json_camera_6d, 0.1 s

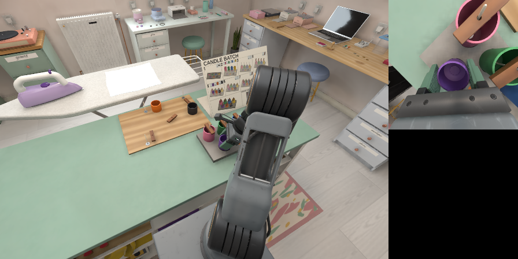R 137 52 798, -47 56 69, 10 -74 67, 55. Base. Head -26 48. Camera 687, 0 -67 -74
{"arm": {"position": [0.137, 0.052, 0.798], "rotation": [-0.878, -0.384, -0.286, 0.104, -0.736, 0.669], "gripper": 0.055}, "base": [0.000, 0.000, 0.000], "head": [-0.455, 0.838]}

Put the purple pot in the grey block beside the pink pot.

{"arm": {"position": [0.137, 0.055, 0.801], "rotation": [-0.878, -0.384, -0.287, 0.104, -0.736, 0.669], "gripper": 0.046}, "base": [0.000, 0.000, 0.000], "head": [-0.455, 0.838]}
